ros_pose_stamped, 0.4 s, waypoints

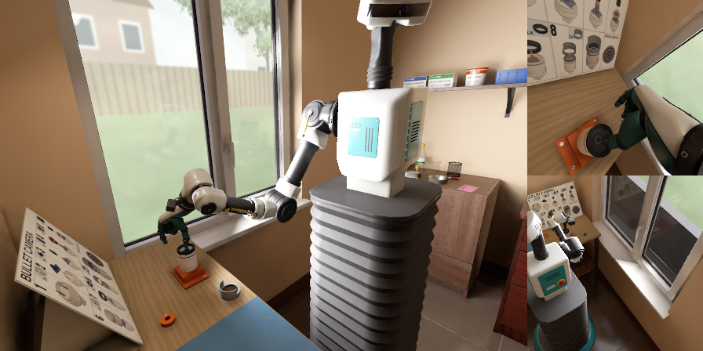R 491 -388 112, 0 0 -100, 47 -88 0, 42, tips 15 8 124, 15 85 126, 7 44 74, -10 40 66, -22 40 58. Base. Camera 742 326 520, -64 -72 -28, -74 68 -5
pose: {position: {x: 0.4905, y: -0.3879, z: 0.1117}, orientation: {x: 0.970, y: 0.244, z: -0.001, w: 0.000}}
gripper: {position: 0.0419}
thumb: {thumb_x: 0.0147, thumb_y: 0.0077, thumb_z: 0.1243}
index: {index_x: 0.0146, index_y: 0.0854, index_z: 0.1256}
middle: {middle_x: 0.0066, middle_y: 0.0440, middle_z: 0.0741}
ring: {ring_x: -0.0103, ring_y: 0.0402, ring_z: 0.0661}
little: {little_x: -0.0218, little_y: 0.0397, little_z: 0.0580}
base: {forward: 0.0000, left: 0.0000, turn_left: 0.000}

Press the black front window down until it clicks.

pose: {position: {x: 0.4891, y: -0.3877, z: 0.0987}, orientation: {x: 0.970, y: 0.244, z: -0.001, w: 0.001}}
gripper: {position: 0.0410}
thumb: {thumb_x: 0.0146, thumb_y: 0.0078, thumb_z: 0.1244}
index: {index_x: 0.0147, index_y: 0.0852, index_z: 0.1256}
middle: {middle_x: 0.0066, middle_y: 0.0440, middle_z: 0.0742}
ring: {ring_x: -0.0103, ring_y: 0.0402, ring_z: 0.0663}
little: {little_x: -0.0214, little_y: 0.0387, little_z: 0.0598}
base: {forward: -0.0001, left: -0.0001, turn_left: 0.000}
